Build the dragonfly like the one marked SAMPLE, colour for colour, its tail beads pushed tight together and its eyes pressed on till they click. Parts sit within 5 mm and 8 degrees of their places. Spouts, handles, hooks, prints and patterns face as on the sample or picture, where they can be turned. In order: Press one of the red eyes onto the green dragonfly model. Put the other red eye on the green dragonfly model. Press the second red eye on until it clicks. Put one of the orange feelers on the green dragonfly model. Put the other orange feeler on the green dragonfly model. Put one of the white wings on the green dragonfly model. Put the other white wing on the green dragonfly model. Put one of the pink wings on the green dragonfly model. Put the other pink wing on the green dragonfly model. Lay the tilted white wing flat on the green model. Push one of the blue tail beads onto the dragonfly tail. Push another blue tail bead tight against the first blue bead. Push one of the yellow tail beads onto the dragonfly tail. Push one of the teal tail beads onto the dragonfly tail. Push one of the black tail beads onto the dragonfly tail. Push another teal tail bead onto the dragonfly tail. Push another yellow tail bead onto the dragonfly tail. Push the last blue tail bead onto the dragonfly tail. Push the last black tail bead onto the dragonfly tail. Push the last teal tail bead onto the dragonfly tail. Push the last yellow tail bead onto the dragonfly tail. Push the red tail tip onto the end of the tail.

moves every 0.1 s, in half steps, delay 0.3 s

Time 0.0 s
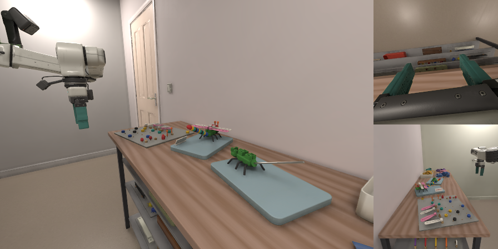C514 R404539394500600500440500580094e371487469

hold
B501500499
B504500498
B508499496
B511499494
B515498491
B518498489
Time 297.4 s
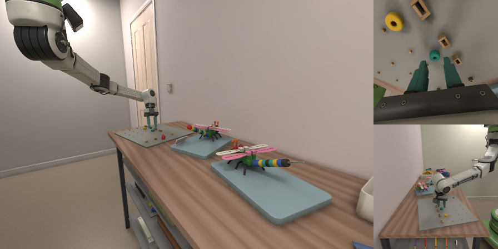C514 R438579530512594468593500537033e379502488

hold
hold
hold
R500500500500500500492
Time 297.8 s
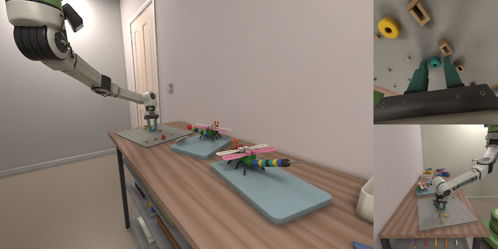C514 R438581530512594468593500537033e380503488

hold
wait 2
R500498500500500500492
hold
R500500500500500500492
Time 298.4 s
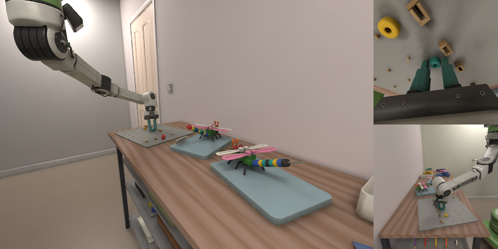C514 R438582530512594468593500537025e380503488

hold
hold
hold
hold
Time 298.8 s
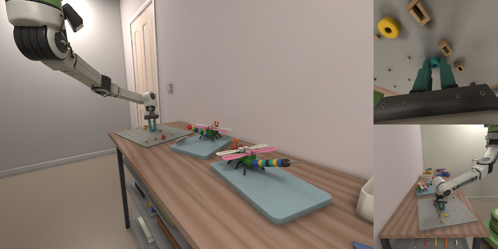C514 R438582530512594468593500537020e380503488

hold
R500478500
R502454498
R509428495
R519416489502498500500
R521424489511494505500e474456514
R521438491519488509500
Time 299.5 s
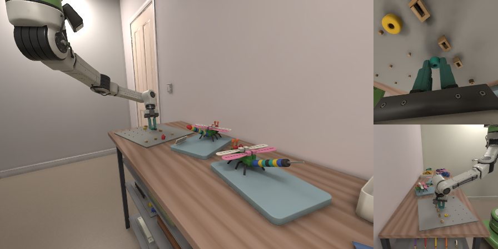C514 R439575529512594469593500537020e377500489

R523450493526484513500
R525452492528484514500
R525450490529484516500
R527448488529482518500
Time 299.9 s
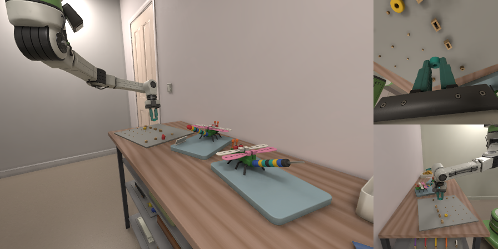C514 R444559527509598482590500544020e371491492

R531446488529482518500e536438511
R533446487527482518500e544434508
R527452488523484517500e545450504
R521462489518488514500e541466502
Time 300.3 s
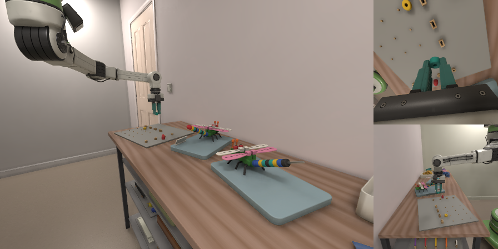C514 R449549525499600502584500554020e375479494

R511480494509494509500e524478501
hold
R500496500
hold
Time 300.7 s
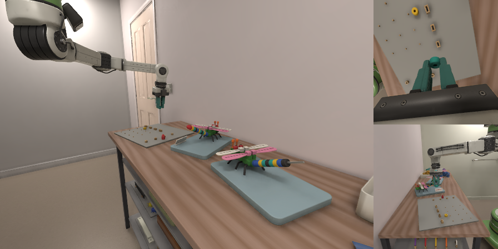C514 R454541523487598517578500562020e383471494

hold
hold
B500498497
B499491489
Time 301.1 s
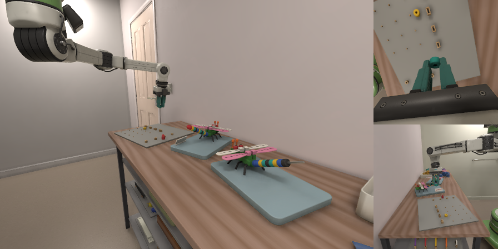C514 R454540523486598517578501563020e383470494

B497480477
B494470464
B492462453
B491456445
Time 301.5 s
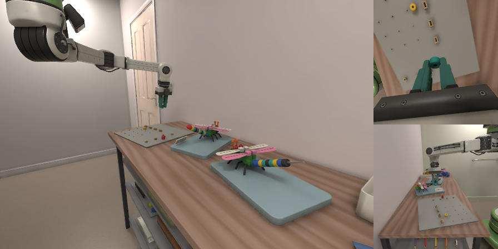C514 R464540515487598517580500560020e392471489

R500498500502500500500 B490450438
B489446433
R500498498 B489444430
B489444430
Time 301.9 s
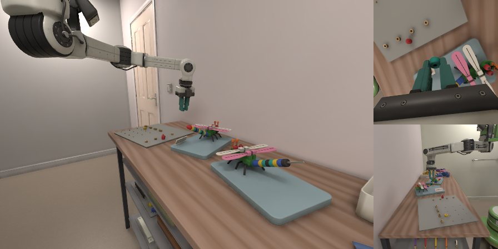C514 R509540466491598520590500543020e428470460

B489446432
B489450437
B491455444
B493462453
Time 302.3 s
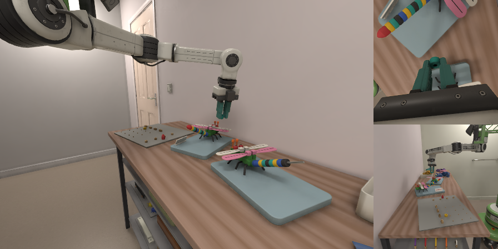C514 R544540412494597521597500525020e467470415

B495471464
B497480476
B498490488
hold
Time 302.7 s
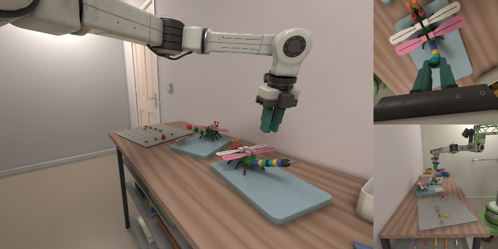C514 R563540365497597522599500511020e487470380

hold
hold
hold
hold
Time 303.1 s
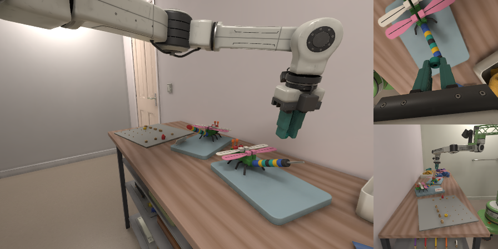C514 R565540359498598522600500509020e489470374

R505502489508496501500
R511504478516492502500
R518506467523488503500
R517508465527486504500
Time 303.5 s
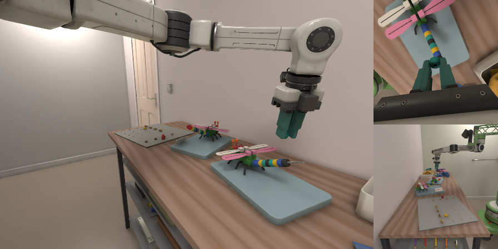C514 R565540358498597524600500510020e490470373

R519510463529484506500
R517510465529484506500
R516512468527486506500
R514514470527486508500
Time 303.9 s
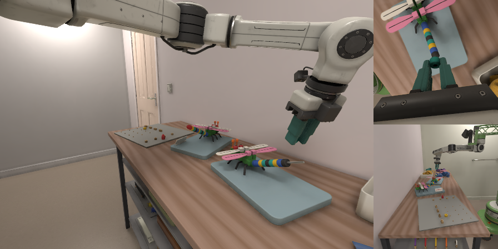C514 R569543350490590543598500521020e502470363

R510516472527484508500
R509520477527486508500
R504522485523488507500
R501518492517490506500
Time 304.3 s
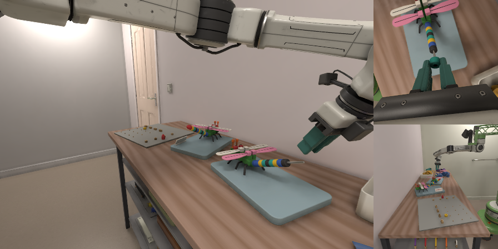C514 R572545344481580557595500531020e514473348

R500510498
R500502498502500502500
hold
hold
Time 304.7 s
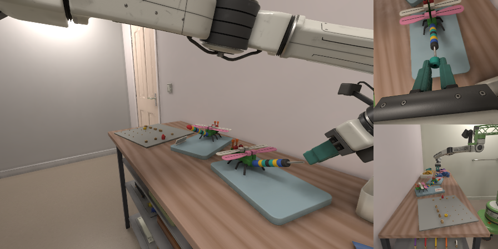C514 R572549342473571565593500538020e519477337

hold
hold
R500500500
R500500498
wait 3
R500510500
